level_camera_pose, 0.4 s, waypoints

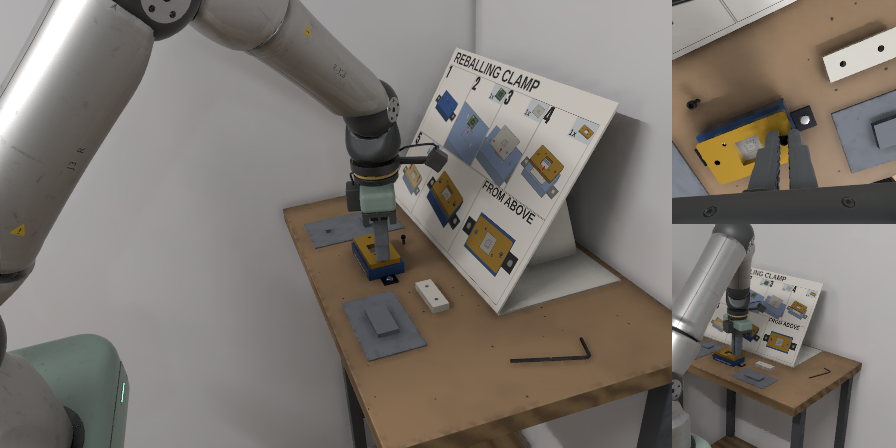R 21 439 722, 0 100 0, -4 0 -100, 7. Camera 482, -5 47 88, 99 11 0
R505610431500600500496500400007

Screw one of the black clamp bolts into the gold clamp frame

R505610430500600500417500444000
